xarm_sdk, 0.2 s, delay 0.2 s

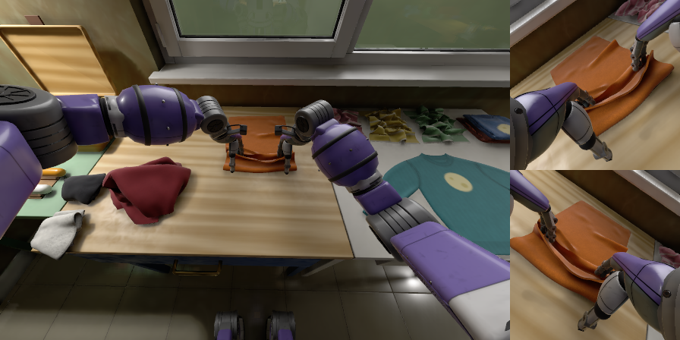R 557 -101 829, -28 9 -95, 96 8 -28, 92, tips 15 -6 124, 21 100 125, 4 103 124, -12 101 121. L 562 66 830, -29 -6 -95, -94 18 28, 93, tips 15 6 124, 21 -100 125, 4 -105 124, -12 -101 121. Base. Head 0 53. Camera 165 0 1294, 61 0 -79, 0 -100 0
right.set_servo_cartesian([556.9, -101.2, 829.1, -163.7, -6.1, 92.7])
right.set_gripper_position(816)
right.move_thumb(15.0, -5.6, 124.3)
right.move_index(20.8, 100.3, 125.2)
right.move_middle(4.3, 102.8, 124.4)
right.move_ring(-11.9, 101.0, 121.2)
left.set_servo_cartesian([561.9, 65.7, 829.9, 163.7, -6.1, -99.2])
left.set_gripper_position(826)
left.move_thumb(15.0, 5.8, 124.2)
left.move_index(21.2, -100.4, 125.3)
left.move_middle(4.2, -104.6, 124.2)
left.move_ring(-12.3, -101.3, 120.9)
base.move(0.0, 0.0, 0.0)
head.move(0.0, 52.6)

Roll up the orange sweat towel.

right.set_servo_cartesian([553.3, -100.8, 844.9, -172.3, -6.2, 92.8])
right.set_gripper_position(798)
right.move_thumb(15.2, -6.1, 124.8)
right.move_index(21.0, 100.1, 125.4)
right.move_middle(4.3, 100.1, 124.9)
right.move_ring(-12.0, 100.4, 121.3)
left.set_servo_cartesian([558.1, 66.1, 844.8, 172.4, -6.2, -99.2])
left.set_gripper_position(803)
left.move_thumb(15.0, 5.9, 124.2)
left.move_index(21.2, -99.8, 125.4)
left.move_middle(4.1, -99.6, 124.9)
left.move_ring(-12.4, -100.8, 121.0)
base.move(0.0, 0.2, 0.0)
